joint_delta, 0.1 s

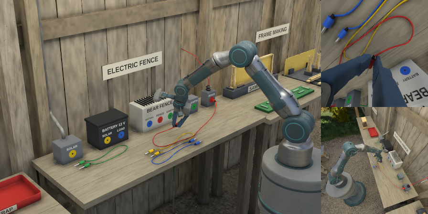R joints 5 39 94 -15 34 84, 676 -99 82, 23 -17 -96, 96 23 19, 10. Torso joints 166. Base. Camera -157 1835 1111, 39 -83 -40, -90 -43 0

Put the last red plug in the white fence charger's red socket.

R528520473569497252491 B500500500
